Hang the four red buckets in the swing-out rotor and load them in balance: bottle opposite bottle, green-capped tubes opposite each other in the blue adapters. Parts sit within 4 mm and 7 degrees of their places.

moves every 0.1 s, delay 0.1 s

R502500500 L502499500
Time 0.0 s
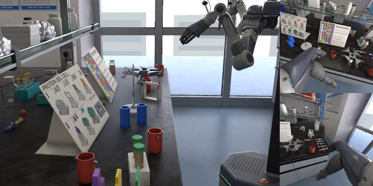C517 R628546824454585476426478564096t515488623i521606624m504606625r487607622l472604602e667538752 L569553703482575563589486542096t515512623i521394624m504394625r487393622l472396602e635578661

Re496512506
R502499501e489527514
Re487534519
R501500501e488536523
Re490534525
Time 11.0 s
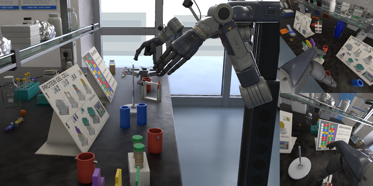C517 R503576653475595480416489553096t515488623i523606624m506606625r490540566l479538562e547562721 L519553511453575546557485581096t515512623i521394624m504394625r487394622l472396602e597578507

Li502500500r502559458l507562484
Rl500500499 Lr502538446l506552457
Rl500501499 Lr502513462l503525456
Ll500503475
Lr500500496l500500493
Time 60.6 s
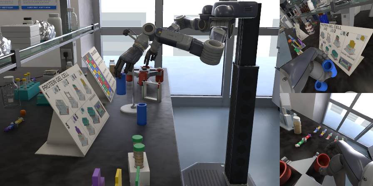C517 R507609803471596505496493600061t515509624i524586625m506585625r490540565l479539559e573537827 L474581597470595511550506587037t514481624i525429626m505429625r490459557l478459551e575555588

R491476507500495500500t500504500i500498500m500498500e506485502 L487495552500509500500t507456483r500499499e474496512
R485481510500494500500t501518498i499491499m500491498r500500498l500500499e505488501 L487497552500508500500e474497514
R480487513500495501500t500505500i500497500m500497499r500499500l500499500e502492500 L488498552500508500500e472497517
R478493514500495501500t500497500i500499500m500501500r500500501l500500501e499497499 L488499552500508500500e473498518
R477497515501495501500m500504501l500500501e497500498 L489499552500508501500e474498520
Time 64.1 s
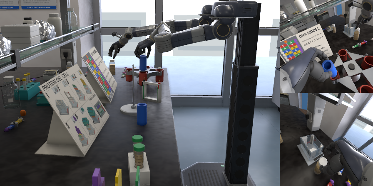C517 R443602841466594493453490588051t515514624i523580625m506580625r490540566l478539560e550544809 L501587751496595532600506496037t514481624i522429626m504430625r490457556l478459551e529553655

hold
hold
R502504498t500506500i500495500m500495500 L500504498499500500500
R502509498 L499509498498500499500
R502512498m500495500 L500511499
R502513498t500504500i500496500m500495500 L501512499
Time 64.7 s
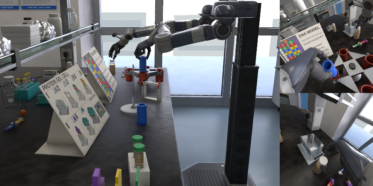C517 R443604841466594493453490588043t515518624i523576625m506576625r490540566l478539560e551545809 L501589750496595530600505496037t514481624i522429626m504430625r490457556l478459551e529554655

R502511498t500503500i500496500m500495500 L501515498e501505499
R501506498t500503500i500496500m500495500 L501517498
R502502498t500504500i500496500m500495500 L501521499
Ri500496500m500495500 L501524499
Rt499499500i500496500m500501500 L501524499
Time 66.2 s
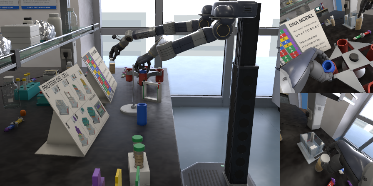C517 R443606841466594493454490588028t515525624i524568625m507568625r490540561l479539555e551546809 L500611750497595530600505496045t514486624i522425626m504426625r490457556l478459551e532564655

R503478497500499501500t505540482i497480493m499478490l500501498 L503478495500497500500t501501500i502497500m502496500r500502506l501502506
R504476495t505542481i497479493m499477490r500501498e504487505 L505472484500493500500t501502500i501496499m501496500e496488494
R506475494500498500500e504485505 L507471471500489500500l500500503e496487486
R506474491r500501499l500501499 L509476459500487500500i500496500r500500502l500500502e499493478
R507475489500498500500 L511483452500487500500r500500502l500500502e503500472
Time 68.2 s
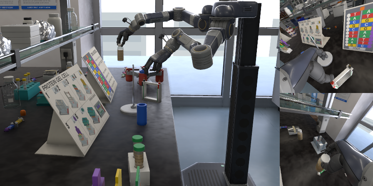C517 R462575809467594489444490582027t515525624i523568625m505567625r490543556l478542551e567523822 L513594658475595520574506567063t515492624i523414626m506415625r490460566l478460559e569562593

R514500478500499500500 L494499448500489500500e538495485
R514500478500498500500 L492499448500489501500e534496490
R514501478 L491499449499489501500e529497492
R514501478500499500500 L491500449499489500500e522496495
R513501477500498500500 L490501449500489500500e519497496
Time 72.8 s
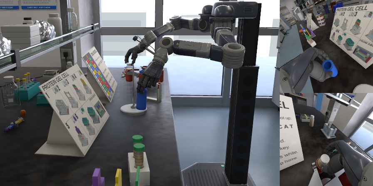C517 R478603780470594487439491578046t514516624i523577625m505577626r490542558l478540553e563538821 L499595589468594505532506594037t516480624i525428625m506428625r490460559l479460553e598558583

R505488506500502500500t500484500i500516500m501516499r500501503 L508462538500512500500e495481496
R508488511500503500500t500477500i500523500m500523500r500500502l500500502 L509471544500512500500r499499499l500499499e491485498
R511488515500504500500t500478498i500520499m500522499 L511479549500511500500e487489499
R514488518500505500500t500487498m500514500r500500502 L511486552500510500500e480493501
R515487520500505500500i500505499r500500502l501500502 L511492553500509500500i496523493r500498499e474495503
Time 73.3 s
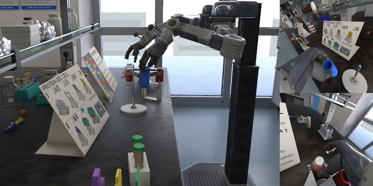C517 R481597784469594488442491581092t515493624i524601625m506600626r490541564l478539558e567534824 L504577610469595512552506585037t516480624i525428625m506428625r490458557l478458551e595548581

R515487520500505500500m500502500e516489508 L511497553500508500500e469496505
R515488520500505500500r500499501e516489507 L512499553500508500500e466496507
R515489521500504500500e517491507 L512500553501509500500e462496512
R516489521500504500500 L511500553501509499500e457495515
R516489521500505500500 L511499553500508499500e453485518
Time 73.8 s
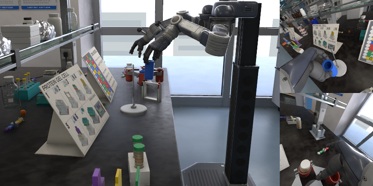C517 R489590796468594491450491586096t515488623i524606624m506606625r490541566l479539560e576529828 L510575640472594516566507575037t516480624i525428625m506428625r490457556l478458551e578546585

R515489521501505500500 L511499554500508500500e452467523
R515489520501505500500 L510499554500508500500e454455528
R516489520500505500500 L509499553500508500500e455461537
R516488521500504500500 L508499554501509500500e460466542
R516489521500504499500 L507500554501509500500e463478546
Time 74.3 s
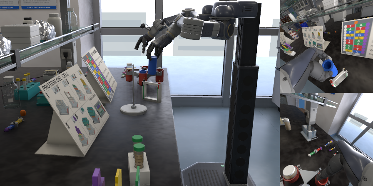C517 R497584807467594495458490590096t515488623i524606624m506606625r490540566l479539560e587524832 L515575670475595520576507564037t516480624i525428625m506428625r490457556l478458551e552529600

R516489520500505500500 L505499553500509500500e466491549
R515489520500505500500 L504499553500509499500e470499548
R515489520500505500500 L503499553501510500500e476501547
R516488520500505500500 L501499553501510500500e481502545
R516489519501505500500 L500499553500510500500e485501545
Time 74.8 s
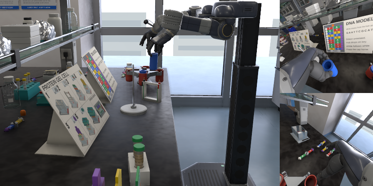C517 R505579819467594498467491594096t515488623i524606624m506606625r490540566l479539560e599520833 L517575701479595524586506550037t516480624i525428625m506428625r490457556l478458551e534523627

R516489519501504500500 L499499553500510500500e489501544
R515488520500504500500e518504501 L497499553501510500500e493502542
R516489520500505500500e517512502 L496499552501510500500e495504538
R516489520500505500500e516508501 L495499552501510501500e498503538
R516489519500505500500 L494499552501510501500
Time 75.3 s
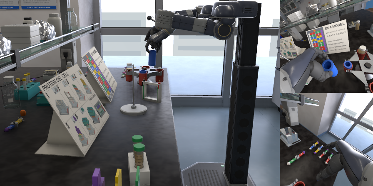C517 R513573831467594501475490596096t515488623i524606624m506606625r490540566l479539560e610521833 L516575731485595528594506533037t516480624i525428625m506428625r490457556l478458551e528524651

R516489519500505500500 L494499552500511500500
R515488519501505500500 L493499552500511500500
R515488519501505500500 L493499552501510501500
R516489519500504500500 L494499552501510501500
R516489520500504500500 L494500552501511501500e510507535
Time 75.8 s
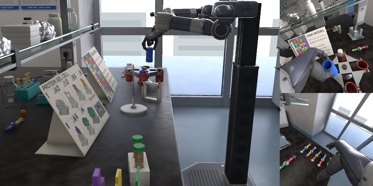C517 R521567843468594505484490598096t515488623i524606624m506606625r490540566l479539560e619520832 L512575761490595530599506514037t516480624i525428625m506428625r490457556l478458551e530528672

R515489519500505500500e510508499 L493502552501511500500e512505535
R514490516500504500500e507510500 L493505551501511500500e516508537
R512491514501504500500 L493508550501511501500e519512538
R510492512501503500500 L493514545501511501500e520513534
R508493509500502500500 L494519536501511501500
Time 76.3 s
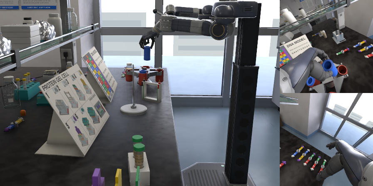C517 R529562853468594507492490599096t515488623i524606624m506606625r490540566l479539560e626523831 L508578791497595531600506493037t516480624i525428625m506428625r490457556l478458551e538532693

R506495506500502500500 L496520522501509501500
R505497504 L498518509501505500500
R503497501 L499509501502502500500
R502498499 L500502498
hold
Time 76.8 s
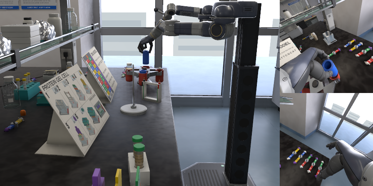C517 R531560857469595508495490599096t515488623i524606624m506606625r490540566l479539560e628522831 L507587803501595532598506479037t516480624i525428625m506428625r490457556l478458551e543538702

hold
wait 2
R501499498 L501499498
R501499497 L502499497
Lt506456482i496524493m499521492
hold
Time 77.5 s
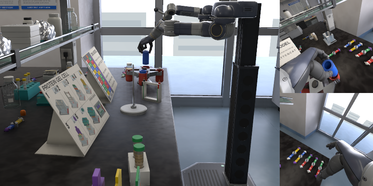C517 R532560857469595508495490599096t515488623i524606624m506606625r490540566l479539560e628522831 L507588803501595533598506479037t516480624i525428625m506428625r490457556l478458551e543539701

L501499498
hold
L501501498498500500500
L501505498495500500500t502456482m501520492
L502508499495500499500
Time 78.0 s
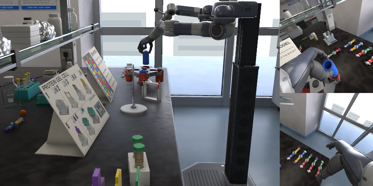C517 R531560857469595508495490599096t515488623i524606624m506606625r490540566l479539560e628522831 L507588802501595531598506479037t519480624i523427626m505429625r490457556l478458551e543539701

L502510499
L501513498t501456482
L500515497
L501519498
L501523499
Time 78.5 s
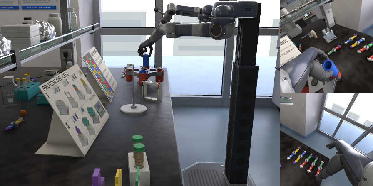C517 R532560857469595508495490599096t515488623i524606624m506606625r490540566l479539560e628522831 L507595802502596527598504479037t518480624i523427626m506429625r490457556l478458551e545542704

L502524499
L502523498t501456482e505510504
L501519498e505507504
L501514498
L501510498t500476494i499512498m500511497
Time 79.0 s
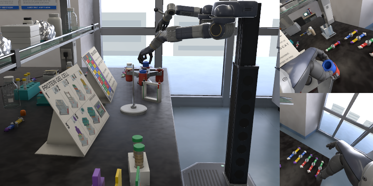C517 R532560857469595508495490599096t515488623i524606624m506606625r490540566l479539560e628522831 L507608802502596527598504479037t516480624i523427626m506429625r490457556l478458551e547548705

L501505498t501500500i500500501m500501500
Lt501502500i500499500m500499500
L501500499t501502500i499497500m500498500
Lt501502499i500496499m500496499
L501497499t500507499i500492499m500492499r500501502l500501501
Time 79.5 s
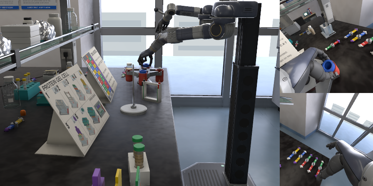C517 R532560857469595508495490599096t515488623i524606624m506606625r490540566l479539560e628522831 L507611802502596527598504479042t517484625i524425626m506427626r490457556l478458551e548549706

L502491497t499508500i500492500m500491500r500504503l500500503
L503483494500498501500t499504500i500496500m500494500r500501505l500501503
L507480484500495501500t499498500i500502500m500500501r500501503l501502506
L513482470500492500500t499496500m500502500r500499505
L517485458500490500500r500501505l500500503e476485467
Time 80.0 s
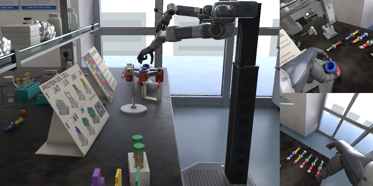C517 R532560857469595508495490599096t515488623i524606624m506606625r490540566l479539560e628522831 L508605799500596527598505483057t516490624i524418625m506418625r490459560l478459555e544546702

L520489452500490500500l500500502
L521492449500490500500t500499500r500500502
L521493449500490500500r500500501e485495468
L521495450500490500500r500500501e488494471
L522496450500490500500l501501501e491496475
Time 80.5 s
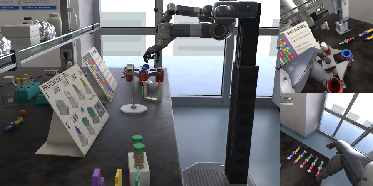C517 R531560857469595508495490599096t515488623i524606624m506606625r490540566l479539560e628522831 L518599774494596528600506501051t515487624i524420625m506420625r490460565l478460559e533541683

L522496449499490500500e492497475
L521497449499491500500e494498477
L519497449499491500500e494501474
L516496448500490500500e495501473
L514497447500489500500e496499473
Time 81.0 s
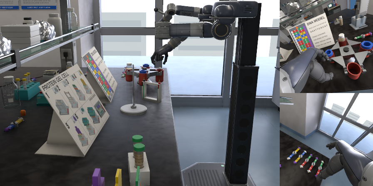C517 R532560857469595508495490599096t515488623i524606624m506606625r490540566l479539560e628522831 L528597747488596527598507519051t515486624i524420625m506420625r490460566l479461560e528540669

L511497446499489500500e497500471
L507496446499489500500e499500469
L504496446500489500500e501500465
L501496446500489501500e502499460
L497496446499490501500e506497458
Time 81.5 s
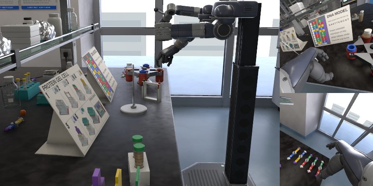C517 R532560857469595508495490599096t515488623i524606624m506606625r490540566l479539560e628522831 L533595717482595525592507539051t515486624i524420625m506420625r490460566l479461560e527539651

L494496447499490500500e509495451
L490496448500489500500e515495449
L487496449500489500500e520490446
L484496449499490501500e526489448
L482496450499490501500e531488448
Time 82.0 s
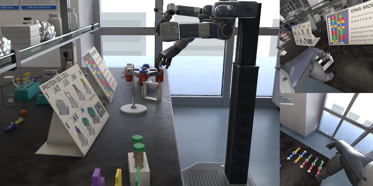C517 R531560857469595508495490599096t515488623i524606624m506606625r490540566l479539560e628522831 L528593689477595520582508556051t515486624i524420625m506420625r490460566l479461560e534536623

L482496451500490501500e536487452
L481496451500490501500e539486457
L481496451500490501500e541489463
L480496451500490501500e541490469
L480497451500490501500e539492475
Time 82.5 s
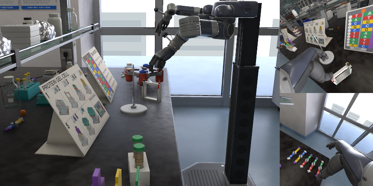C517 R532560857468595508495490599096t515488623i524606624m506606625r490540566l479539560e628522831 L517591661472595515570509571051t515486624i524420625m506420625r490460566l479461560e555529597

L481497453499490501500e534494479
R501499499 L482498456499490501500e527496485
L486500464500492501500e520497491
L491502475500494500500
L495502486500496500500
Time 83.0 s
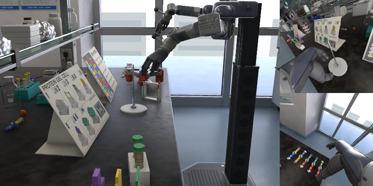C517 R532560857469595508495490599096t515488623i524606624m506606625r490540566l479539560e628522831 L506590637469595509556510582051t515486624i524420625m506420625r490460566l479461560e572526587

hold
L501499499
hold
L501499499
Re498504501
Re497513503
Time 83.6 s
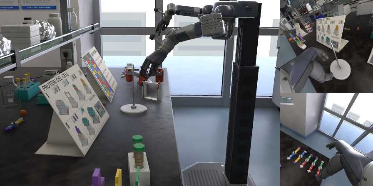C517 R532560857469595508495490599096t515488623i524606624m506606625r490540566l479539560e628522831 L505591633469595508553510584051t515486624i524420625m506420625r490460566l479461560e574527586

Re495523505
L501500500
Re497508502
hold
hold
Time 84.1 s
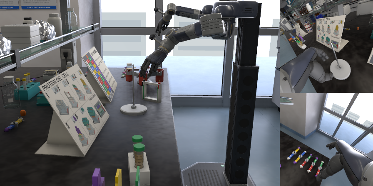C517 R532560857469595508495490599096t515488623i524606624m506606625r490540566l479539560e627529832 L505591633469595508553510584051t515486624i524420625m506420625r490460566l479461560e574526586

hold
hold
B500501500
B500509500
B500522499
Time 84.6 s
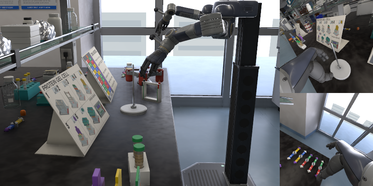C517 R531560857469595508495490599096t515488623i524606624m506606625r490540566l479539560e627530832 L505591633469595508553510584051t515486624i524420625m506420625r490460566l479461560e573526586

B501535499
B501546499
B501554499
B501558498
B501557498
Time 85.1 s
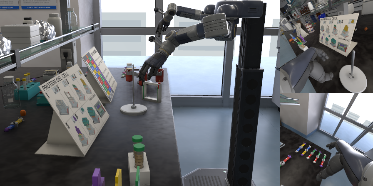C517 R531560833469595508495490599096t515488623i524606624m506606625r490540566l479539560e626529812 L503591609469595508553510584051t515486624i524420625m506420625r490460566l479461560e572526566

B501552499
B501543499
B501532499
B500519500
hold
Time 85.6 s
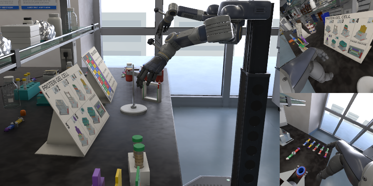C517 R530559808469595509496489599096t515488623i524606624m506606625r490540566l479539560e625530785 L501591585469595509554510584051t515486624i524420625m506420625r490460566l479461560e569526540

hold
hold
hold
hold
hold
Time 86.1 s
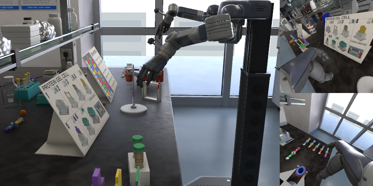C517 R530560810469595508496490599096t515488623i524606624m506606625r490540566l479539560e625530784 L501591586469595508554511584051t515486624i524420625m506420625r490460566l479461560e569526539

hold
hold
hold
L501500491
L500501478
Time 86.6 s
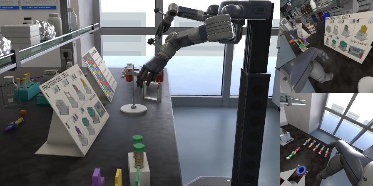C517 R530560809469595508496490599096t515488623i524606624m506606625r490540566l479539560e625530784 L501591585469595508554510584051t515486624i524420625m506420625r490460566l479461560e569526538

L500502465e531496490
L500503456e539495489
L499503451501500501500e540496492
L499503449e537496495
L499502448e533497497
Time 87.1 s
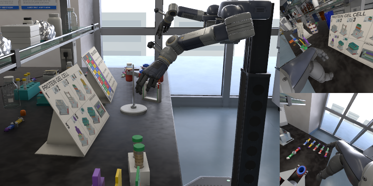C517 R530560809469595508496490599096t515488623i524606624m506606625r490540566l479539560e625530784 L500593563468594509554510584051t515486624i524420625m506420625r490460566l479461560e587525534

L499503448e529498498
L499503448501500501500e523499500
L499502448e517498501
L499503448e511497501
L499503448e505497501
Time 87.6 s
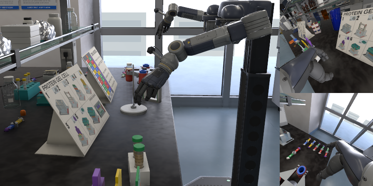C517 R530560809469595508496490599096t515488623i524606624m506606625r490540566l479539560e625530784 L499594534468594510554509584051t515486624i524420625m506420625r490460566l479461560e601523533

L499503448501499501500e502500500
L499503449e499500500
L499503449
L499502448
L499503448
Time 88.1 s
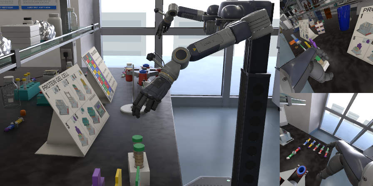C517 R530560809469595508496490599096t515488623i524606624m506606625r490540566l479539560e624530784 L497596506467594511553509584051t515486624i524420625m506420625r490460566l479461560e602523533

L499503448
L499503448500500501500e486527497
L499504449
L499504453500500500500
L500505458
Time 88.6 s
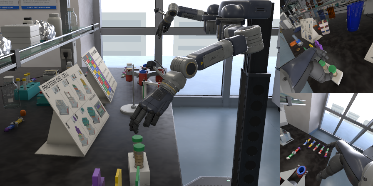C517 R530560809469595508496490599096t515488623i524606624m506606625r490540566l479539560e625529784 L496599477466593512553508584051t515486624i524420625m506420625r490460566l479461560e595536532

L500505469
L501505481
L501502491
L501500497
hold
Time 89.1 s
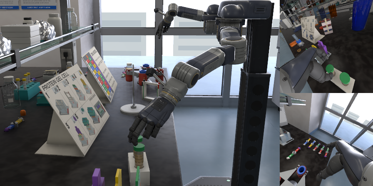C517 R530560809469595508496490599096t515488623i524606624m506606625r490540566l479539560e625530784 L496601465467593513553508584051t515486624i524420625m506420625r490460566l479461560e583546534

hold
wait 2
L501499501
L501499502
hold
hold
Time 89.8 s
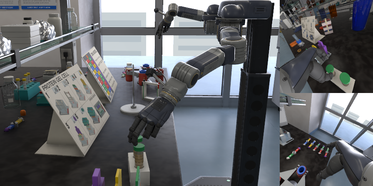C517 R530560809469595508496490599096t515488623i524606624m506606625r490540566l479539560e625529784 L496601465467594512553508584051t515486624i524420625m506420625r490460566l479461560e583546534

hold
L501504501501500501500t500495500i500505500m500505500
L501509502
L501513502i500505500m500505500
L501514501t500496500i500505500m500505500
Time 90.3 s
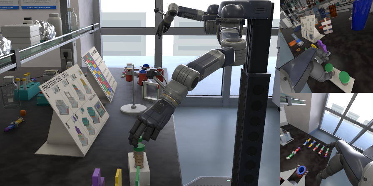C517 R530560809469595508496490599096t515488623i524606624m506606625r490540566l479539560e625529784 L496604465466593513553508584043t515482624i524425625m506424625r490460566l479461560e583547534

L501511500i500505500m500505500
L501506501t500496500i500505500m500505500
L501503501t499496500i500505500m500505500
Li500505500m500505500
Lt500496500i500505500m500505500
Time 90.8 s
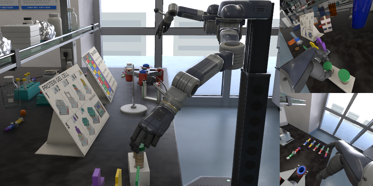C517 R530560809469595508496490599096t515488623i524606624m506606625r490540566l479539560e625529784 L496609465466593513553508584031t515478624i524432625m506432625r490460566l479461560e582550535

Lt500499500i500501500m501500500
Lt501483496i499507498m500506497r500500498l500499499
Lt503467489i498515495m500514494r500500497l500500497
L501498500t505457481i497521492m499520491
L501496500i497521492m499520491r500500497l501500497
